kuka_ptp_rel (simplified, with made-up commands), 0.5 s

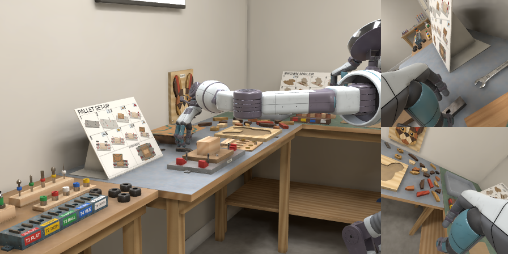R joints -27 97 88 135 81 -83 53, 568 -333 224, -1 0 -100, 100 -1 -1, 14, tips 22 34 153, 23 82 155, 8 55 93. L joints 124 63 -88 83 60 -114 126, 747 622 47, 1 0 -100, 39 -92 0, 42, tips 21 -27 153, 34 -89 155, 9 -89 155. Torso joints 289. Base. Camera -1091 2110 555, 76 -63 -18, -64 -77 -1

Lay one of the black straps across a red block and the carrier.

R: GRIP(14.0)
L: PTP_REL {A1 -1.00, A2 -0.89, A3 -0.07, A4 -1.50, A5 -0.56, A6 1.40, A7 -0.49}
